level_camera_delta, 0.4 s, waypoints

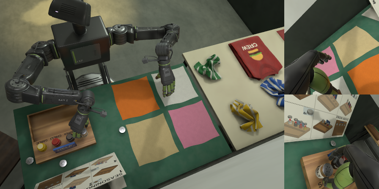R -194 1116 317, -1 100 0, -47 0 -88, 48, tips 15 15 124, 23 79 125, 6 78 126, -10 40 66, -21 40 59. L 221 1011 555, 0 100 0, -38 0 93, 96, tips 15 12 123, 21 -106 124, 4 -106 125, -13 -107 122, -28 -104 102. Base. Camera 1216, 10 89 44, 99 -11 0

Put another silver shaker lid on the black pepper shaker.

R546486507499499500501t500500500i500501500m500501500r500500500l500499501 L500500500500500500500 B500500500
